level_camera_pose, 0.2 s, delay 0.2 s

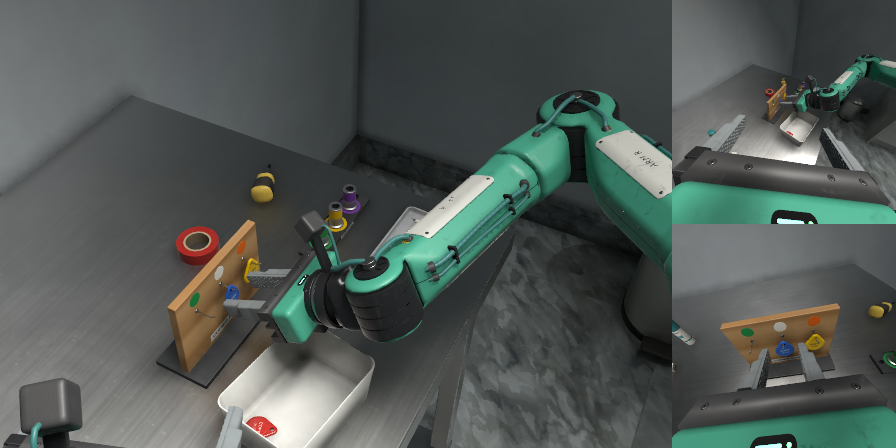R -111 724 627, -78 46 43, 48 0 88, 42. L -134 478 300, 3 45 89, 99 10 -9, 110. Camera 823, 0 69 72, 100 0 0
R472681407422546543548500588042 L467620325503545589599510491110

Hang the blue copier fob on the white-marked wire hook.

R481670402435566537549500587042 L467620325503545589599511491110
